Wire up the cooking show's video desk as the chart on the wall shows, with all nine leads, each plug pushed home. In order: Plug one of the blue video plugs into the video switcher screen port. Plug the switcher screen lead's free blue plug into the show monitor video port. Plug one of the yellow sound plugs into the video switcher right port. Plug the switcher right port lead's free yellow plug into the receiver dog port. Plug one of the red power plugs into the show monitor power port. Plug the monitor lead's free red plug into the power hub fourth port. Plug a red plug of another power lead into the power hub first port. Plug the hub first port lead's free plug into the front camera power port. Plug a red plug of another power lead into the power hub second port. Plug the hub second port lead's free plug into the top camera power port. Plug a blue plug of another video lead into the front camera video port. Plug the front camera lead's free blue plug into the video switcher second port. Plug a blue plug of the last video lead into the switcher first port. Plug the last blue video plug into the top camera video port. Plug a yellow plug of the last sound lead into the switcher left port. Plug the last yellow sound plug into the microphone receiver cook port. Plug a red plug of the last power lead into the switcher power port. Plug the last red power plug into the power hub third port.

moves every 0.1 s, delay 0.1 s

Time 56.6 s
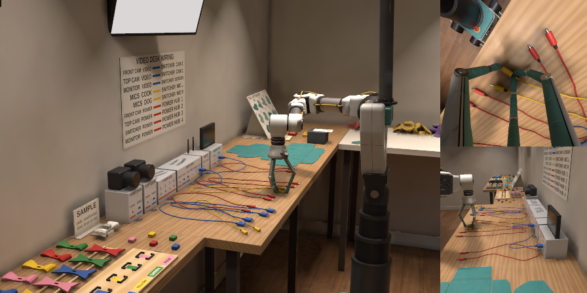C513 R561672810501600499402501520024t500460701i506503700m494504699e601589893

Rt500500498
Rt500499498
Rt500499498
Rt500501500
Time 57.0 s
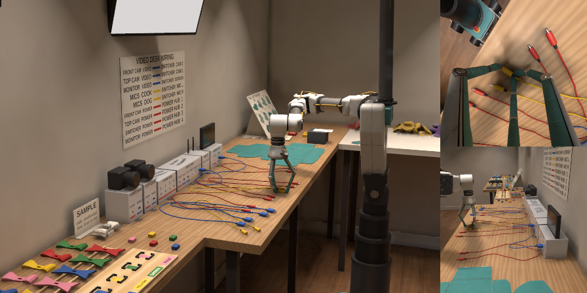C513 R561672810501600499402501520024t500459699i506503700m494504699e601589893

Rt500501501
R500499499500500497500
R498499500498499487500
R495499500496498476500
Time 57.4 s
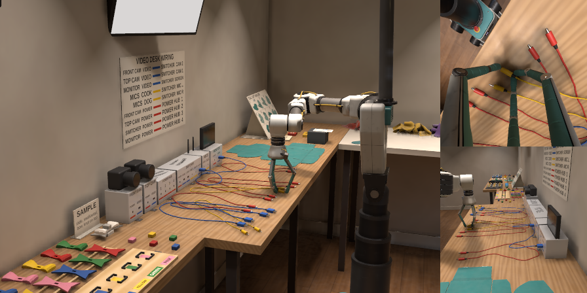C513 R561672810501600499402502520024t500460699i506503700m494504699e601589892

R493499500494497466500
R494500499492497460500
R496500498492498459500
R498500497492499462500
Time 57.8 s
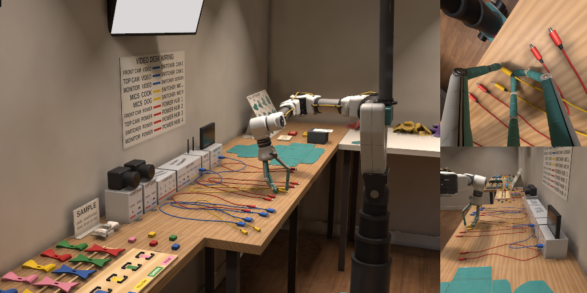C513 R562672811533594495407533517023t500460699i506503700m494504699e594591886

R499500497495500474500
hold
hold
hold
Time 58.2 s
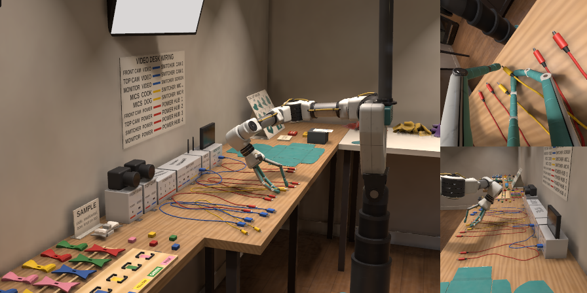C513 R563672810563577489424564513023t500460699i506503700m494504699e587597875

hold
Rt500502500
Rt500504502
Rt500505501
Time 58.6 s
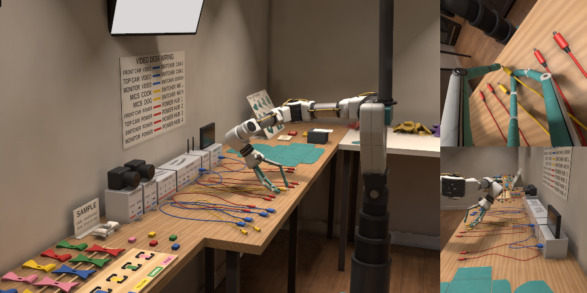C513 R563672810563577489424564513023t500460699i506503700m494504699e587597875

Rt500506501
Rt500507500
Rt500507500
Rt500508500
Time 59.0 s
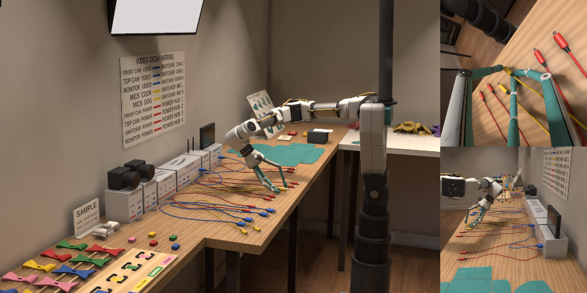C513 R563672810563577489424564513018t500468701i506503700m494504699e587597875

Rt500507500
Rt500508499
Rt500508499
Rt500508499m501499500
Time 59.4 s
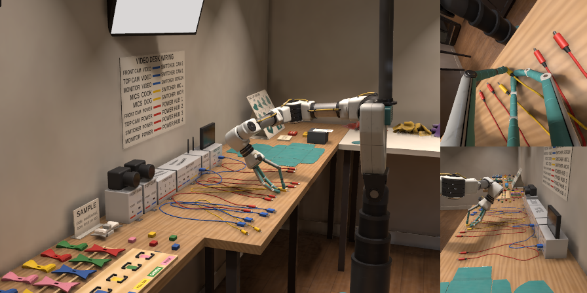C513 R563672810563577489424564513011t500478701i506503700m494504699e587597875

Rt500507499
Rt500507499m502497500
Rt500507499i499499499m503495500
Ri498498498m504494499
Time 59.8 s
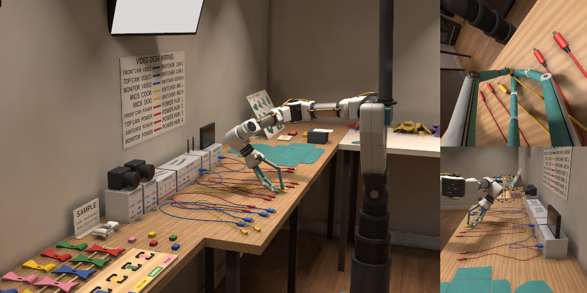C513 R563672810563577489424564513008t500484700i506504700m493505700e587597875

Ri498497498m505492497
Ri497496498
R500492499500498500500
R500482499500496501500e497486499
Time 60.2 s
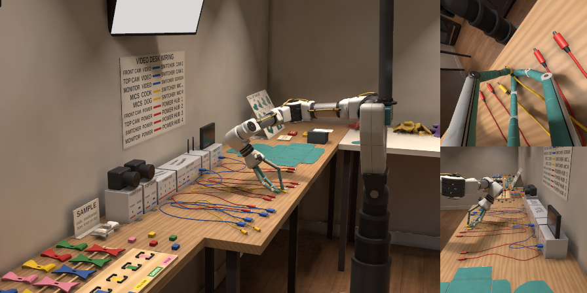C513 R563672810563577489424564513007t500485700i506503699m494504700e587597875

R494469501500485505500e490462490
R486457504500469509500e485435478
R478455508499454512500e482419464
R472461512499445511500
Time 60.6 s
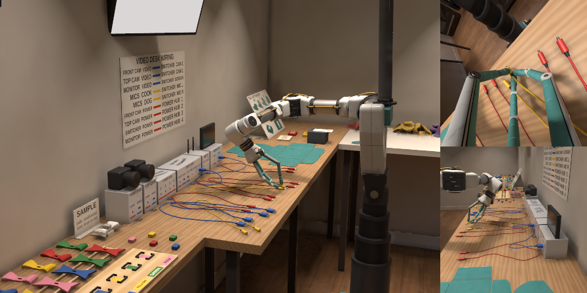C513 R561664812561580497421561502007t500485701i506503699m494504700e584587873

R468472517499441508500
R464480521499440505500
R460486524500439502500
R458490525501438500500e497494491
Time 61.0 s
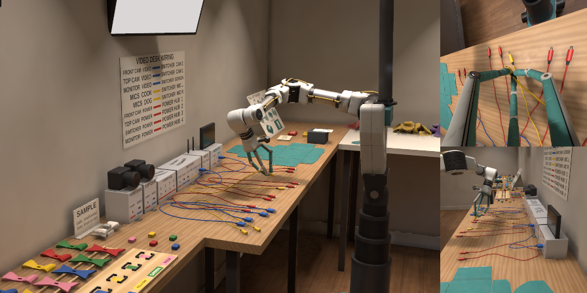C513 R550654819543586529429552451007t500485701i506503699m494504700e580571863

R457494526504438498500e499494495
R456497528507438498500e502492501
R455500529510439498500e505494508
R454501531512439500500e509492517
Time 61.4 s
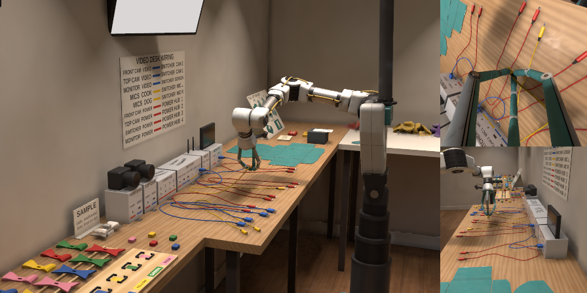C513 R534652829515584552476554419007t500485701i506503699m494504700e580569861

R454504532514440502500e514493526
R453506533516441505500e519493534
R454511534518442510500
R453516534519443514500
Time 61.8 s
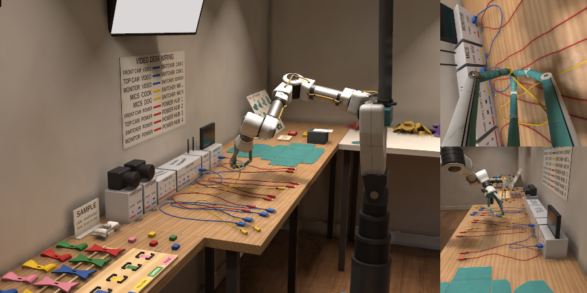C513 R515653841475576560528565430007t500485701i506503699m494504700e584566868

R455522532518447518500e532528553
R458528529517453520500e536552556
R467532522513464519500e535567550
R477531516509476515500e528567535
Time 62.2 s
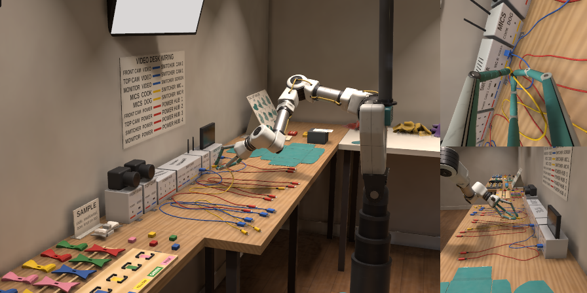C513 R496657851431556545546583468007t500485701i506503699m494504700e593572883

R486523509506487510500e519550520
R493512504503494506500
hold
hold
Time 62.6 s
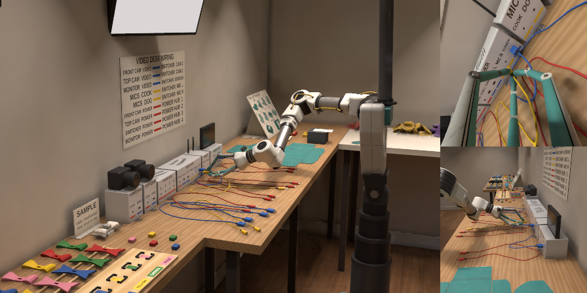C513 R489665854416543533540590485007t500485701i506503699m494504700e600589891

hold
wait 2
R500499500
R496498502500501499500
R492497504499502498500e501505501
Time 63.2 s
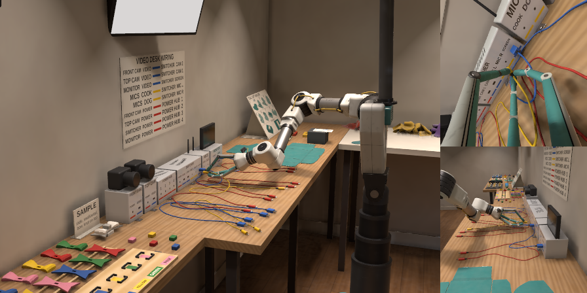C513 R489665854415542532539591485007t500485701i506503699m494504700e600590892

R490496505499502498500e502509501
R492497505499502498500e503510502
R495498504
R496498502
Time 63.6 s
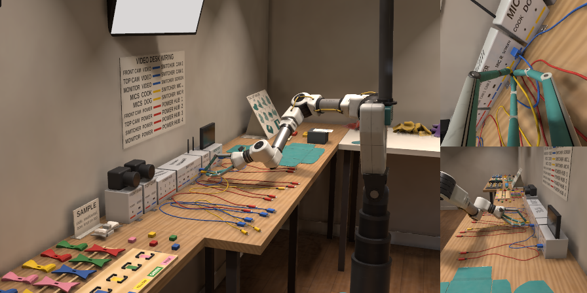C513 R486665856417544534541590483007t500485701i506503699m494504700e600592892

hold
hold
hold
hold
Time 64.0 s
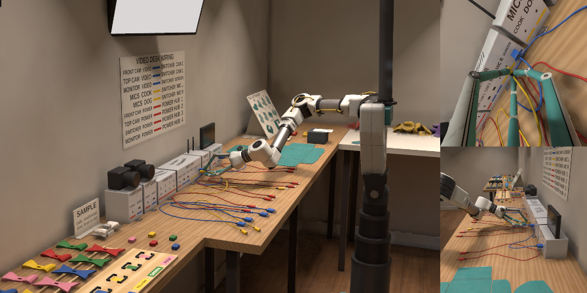C513 R485665857417545534541590483007t500485701i506503699m494504700e600593892

hold
R500499499
R498500499
R497501499
R496502498
R496501498
R496501499
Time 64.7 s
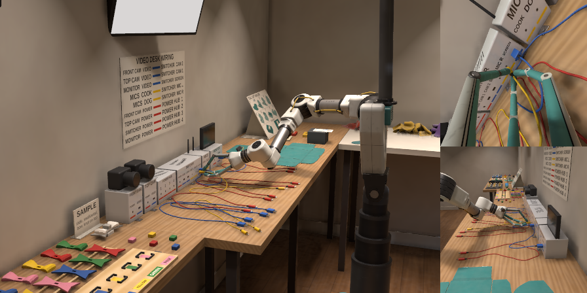C513 R484666857417545534541590483007t500485701i506503699m494504700e600593892

R497499500
R499497500
R500495500
R500495500
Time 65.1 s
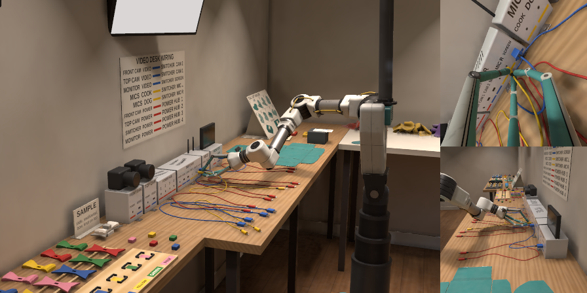C513 R483666857417545534541590483007t500485701i506503699m494504700e599594891

R500496500
hold
hold
hold
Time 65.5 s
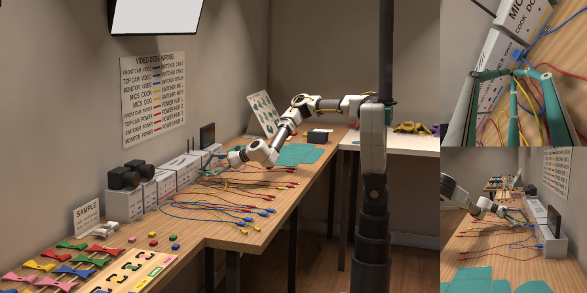C513 R483665857417545534541589483006t500485701i506502699m494504700e600593891

hold
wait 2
R500498499
hold
hold
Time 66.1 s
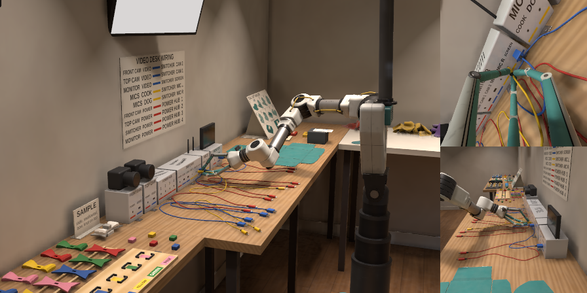C513 R483665857417545534541590483006t500485701i506502699m495504700e600593891

Rt500508498i491497496m504497497
Rt500511497i489497496m505496497
Ri489497496m506494497
Rt500511496i490496496m508492496
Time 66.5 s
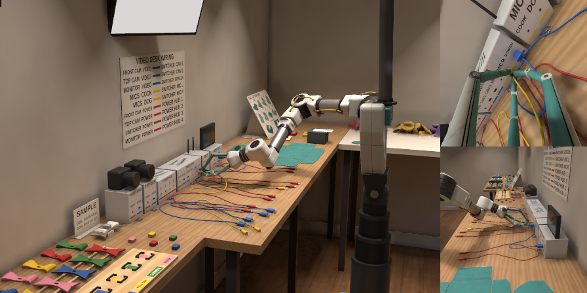C513 R483665857417545534541590483005t500487700i504504698m493505700e600593891

Rt500511496i491494496m508491496
Ri492492496
hold
hold
hold
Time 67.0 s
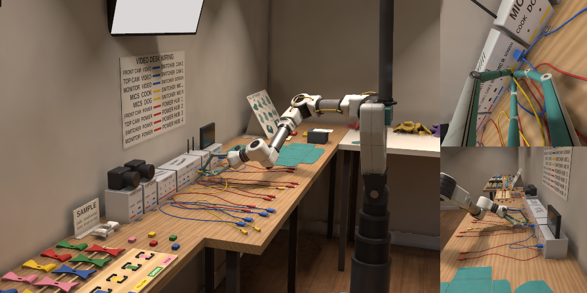C513 R483665857417544534541590483005t500487700i504504698m493505700e600593891

R501499500t500503499i494493496
R501500501t500505499i491490493
R500500501t500508498i488488491
R498500501t500512497i486488490m508492496
R498499501t500517496i483488490
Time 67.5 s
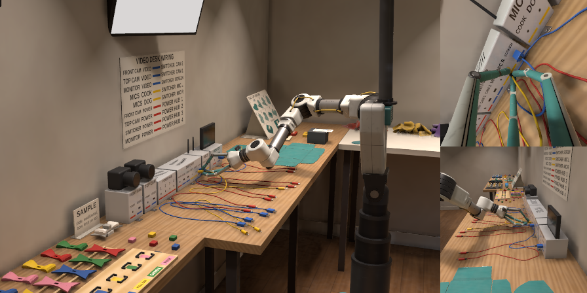C513 R483665858417544534541590483005t500485701i503501697m493503699e600593891

R498499501500501499500t500520494i481488489
R498499501
R498499500
R498499500
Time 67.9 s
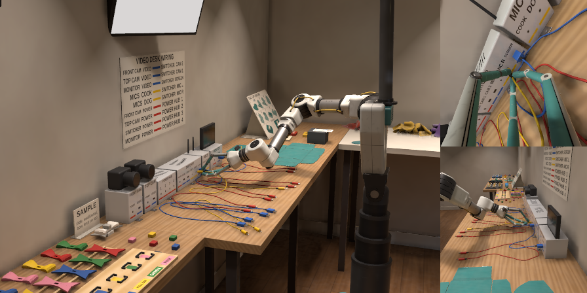C513 R483665858417545534541589483004t500487700i501503696m491504700e600593891

R498500500
hold
R498501501
R498500502
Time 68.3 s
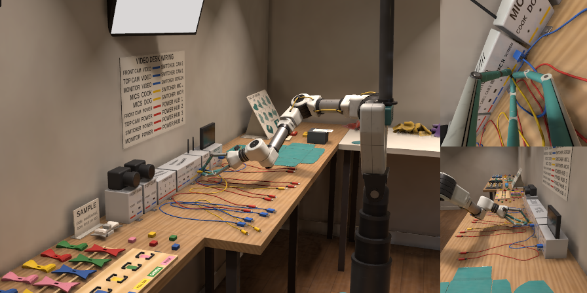C513 R482665858418545534542589483004t500488700i501503696m490504700e599593891

R498499502
hold
hold
Rt500501499i500495500
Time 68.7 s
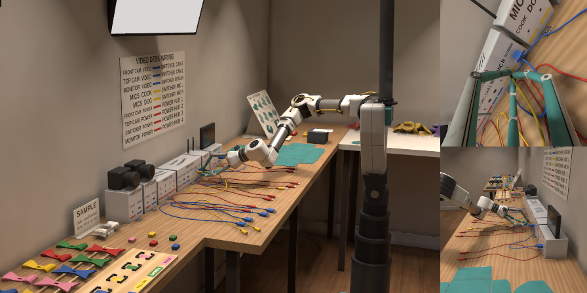C513 R482665858418545534542589483005t500488700i501503696m490504700e599593891

Rt500502499i499493500
Rt500504498i498490499
Rt500509497i494488497
Rt500513496i490488495
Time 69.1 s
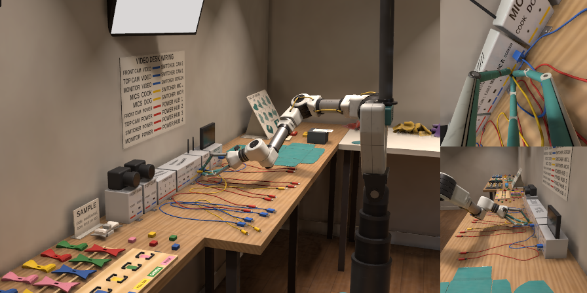C513 R482665858418545534542589483005t500485700i504501698m493503699e599593891

Rt500516495i487488492
R500500501
hold
R501502501
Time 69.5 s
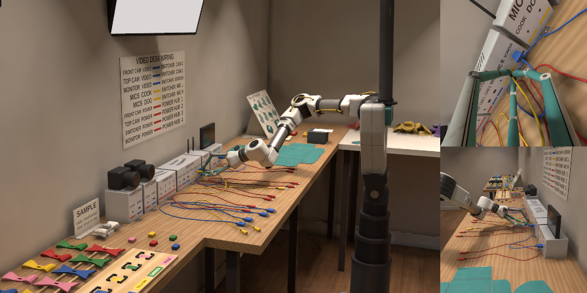C513 R482665858418545534542589483004t500486700i503501698m492503699e599593891

R499501501
R497501502
hold
hold
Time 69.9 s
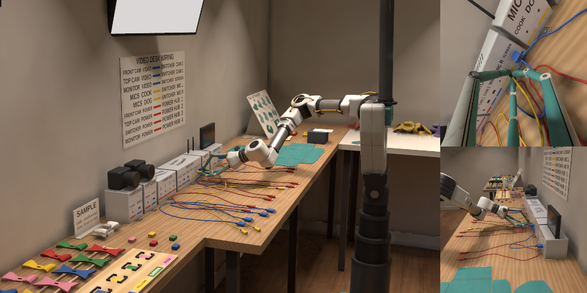C513 R482666859418545535542589483004t500486700i503501697m492504699e600593891

R498499500
hold
hold
Rt500491500i516509502m490506500
Rt500485499i515509501m486508499
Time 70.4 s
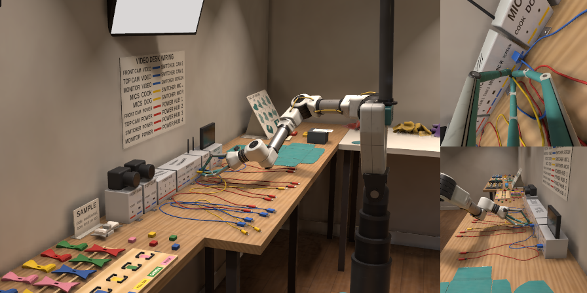C513 R482666859418545535542589483004t500487699i503500697m491504700e600593891

Ri515511502m487507499
Rt500496500i509507501m493504500
Rt500505501i503502501m501500501
Rt500506501i500500501m504498501
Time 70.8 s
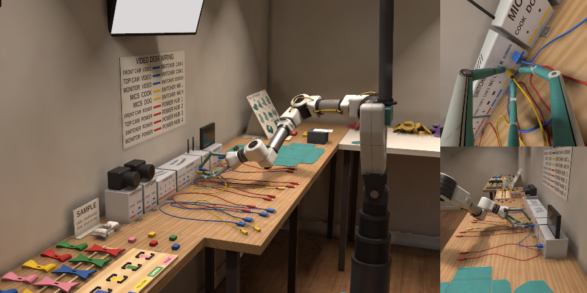C513 R481666859418545535542589483036t500474699i519511699m478512699e599593891

Rt500504500m505498500
Rt500502500i499499500m503499500
hold
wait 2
Rt500485500
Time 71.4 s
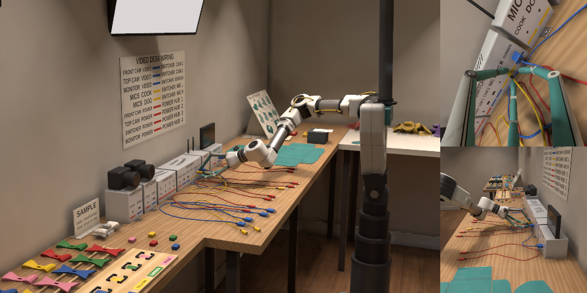C513 R481666859418545535542589483028t500480700i518510699m483510699e599593891

Rt500482500
Rt500484500
hold
hold
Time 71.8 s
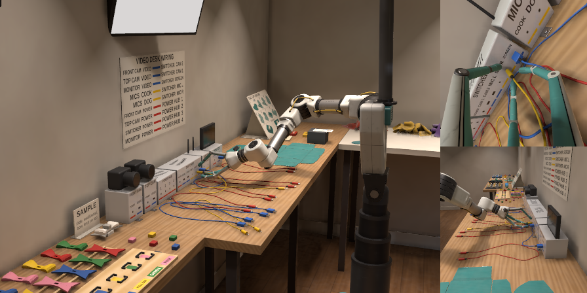C513 R481666859418545535542589483040t500461700i518510699m483510699e599593891

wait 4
Rt500518500
hold
Rt500515499
hold
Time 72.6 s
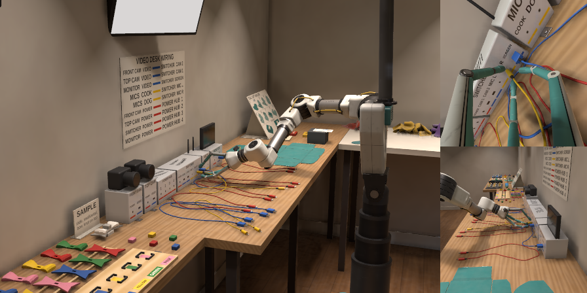C513 R481666859418545535542589483031t500475700i518510699m483510699e599593891

Rt500502500
hold
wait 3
R503500498503499506500
R506500496505498512500e507524503
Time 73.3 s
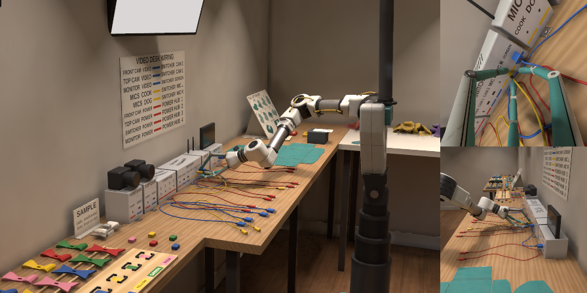C513 R481666859418545535542589483028t500480700i518510699m483510699e599593891

R508502495507497516500e511537504
R509501494507497518500
R507501495505498513500
hold
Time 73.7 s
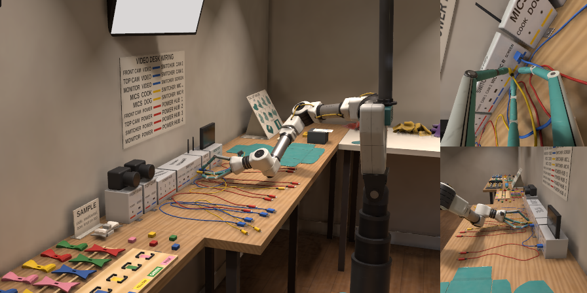C513 R483666858411529535527596490027t500480700i517509699m483510699e602602892

hold
hold
hold
Rt500513500i488494500m510494500
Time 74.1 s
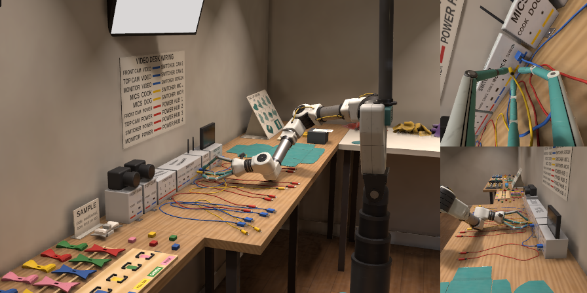C513 R484666858409524535523597491027t500480700i517509699m483510699e602605892

Rt500517498i476487490m524486490
Rt500515498i476487490m524486490
Rt500509498i482489490m522488489
Rt500516496i477488488m523488488
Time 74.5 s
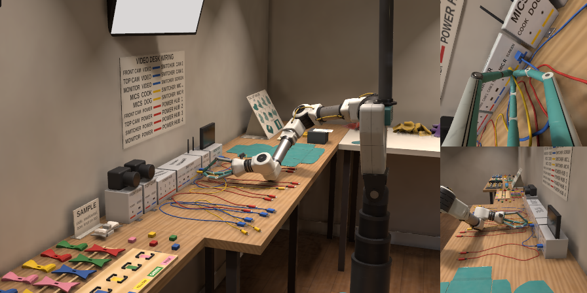C513 R484666858409524535523597491002t500491700i505502696m493503697e602605892

Rt500522493
Rt500524491i477489488m523489488
Rt500527488m518488490
Rt500527488
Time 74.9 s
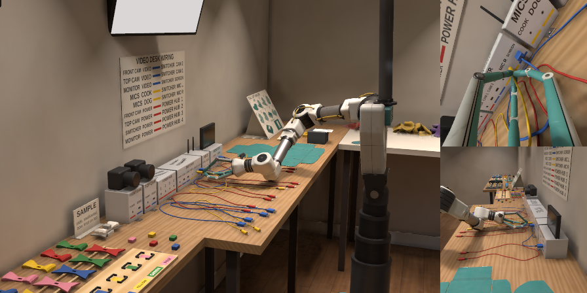C513 R484666858409524535523597491000t500494700i505503696m496504696e602605892

Ri478488488m518486490
hold
hold
hold
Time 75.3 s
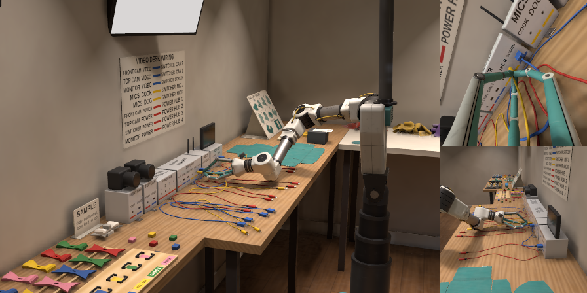C513 R484665858409524535523597491000t500494700i505503696m496505695e602605892

R499498499
R497498499
R496498500
R495498501
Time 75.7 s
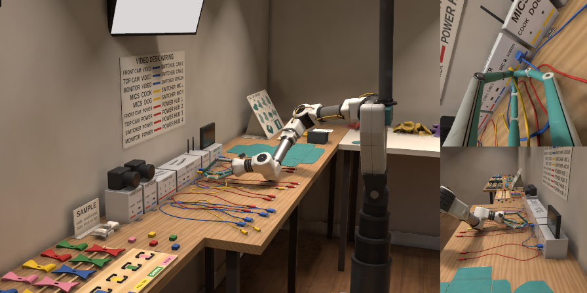C513 R483665857409524535523597491000t500495700i505503696m495505695e602605891

R494498502
R493498503t500507496
Rt500509494
Rt500513493
